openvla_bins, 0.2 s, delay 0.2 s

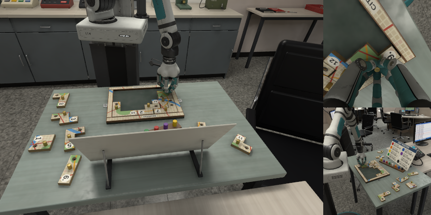R 30 -91 980, -3 79 61, 100 -3 9, 7, tips 0 -10 147, 10 -3 146, 7 10 147, -7 10 147, -11 -3 147. Base. Camera 568, 4 -79 -62

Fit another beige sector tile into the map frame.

128 128 128 128 128 128 18 128 123 129 133 126 130 131 133 130 123 135 130 121 126 130 128 128 128
